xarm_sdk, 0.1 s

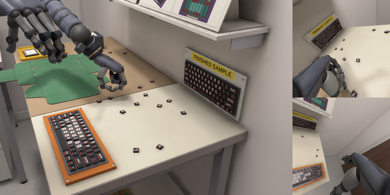R 516 34 313, 0 0 -100, 100 0 0, 96, tips 15 -12 123, 21 106 124, 4 106 125, -13 107 122, -28 104 102. L 495 404 42, 4 -13 -99, -95 -32 0, 4, tips 18 -32 107, 18 -58 108, 7 -44 68, -10 -40 60, -21 -39 55. Base. Camera 891 -382 485, -29 83 -47, 95 32 0
right.set_servo_cartesian([516.2, 34.4, 313.1, -180.0, 0.0, 90.0])
right.set_gripper_position(850)
right.move_thumb(14.9, -12.0, 123.1)
right.move_index(21.1, 105.6, 124.2)
right.move_middle(3.9, 106.3, 125.3)
right.move_ring(-12.5, 106.7, 121.6)
right.move_little(-28.1, 104.4, 102.2)
left.set_servo_cartesian([495.1, 403.5, 42.3, -180.0, -7.9, -71.3])
left.set_gripper_position(33)
left.move_thumb(17.7, -32.4, 107.0)
left.move_index(18.5, -58.5, 108.4)
left.move_middle(6.5, -43.9, 67.8)
left.move_ring(-9.9, -39.7, 60.1)
left.move_little(-21.3, -39.2, 54.6)
base.move(0.0, 0.0, 0.0)

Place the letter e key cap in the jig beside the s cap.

right.set_servo_cartesian([516.6, 34.5, 312.9, -180.0, 0.0, 90.0])
left.set_servo_cartesian([483.2, 342.7, 41.3, -179.9, -8.4, -91.0])
left.set_gripper_position(3)
left.move_thumb(17.4, -35.9, 105.2)
left.move_index(19.3, -53.5, 106.0)
left.move_middle(6.5, -43.9, 65.2)
left.move_ring(-10.0, -40.3, 58.8)
left.move_little(-21.1, -39.6, 53.6)
